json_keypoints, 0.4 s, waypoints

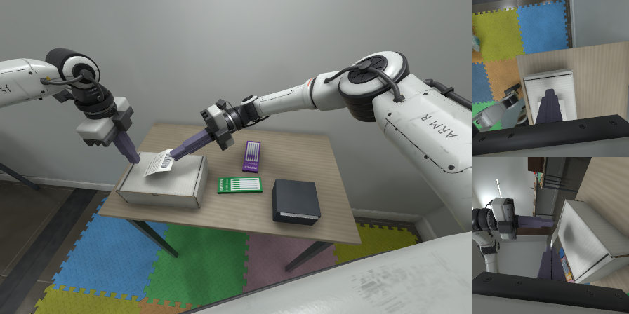R 508 64 163, -25 93 -26, -3 -28 -96, 0. L 545 191 139, -1 0 -100, 95 -33 -1, 0. Base. Head -14 50. Camera 145 -19 549, 62 -16 -77, -24 -97 0
{"right": {"points": [538.0, -47.6, 194.3, 508.6, 67.2, 172.5, 507.9, 61.6, 153.2]}, "left": {"points": [545.6, 190.2, 258.8, 554.2, 187.3, 138.7, 535.2, 193.8, 138.9]}, "base": [0.0, 0.0, 0.000], "head": [-0.245, 0.874]}

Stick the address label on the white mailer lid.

{"right": {"points": [556.1, -31.7, 187.4, 521.6, 81.2, 163.7, 521.1, 75.3, 144.6]}, "left": {"points": [545.3, 190.3, 258.0, 553.9, 187.3, 137.9, 534.8, 193.9, 138.1]}, "base": [-0.1, 0.0, 0.000], "head": [-0.244, 0.874]}
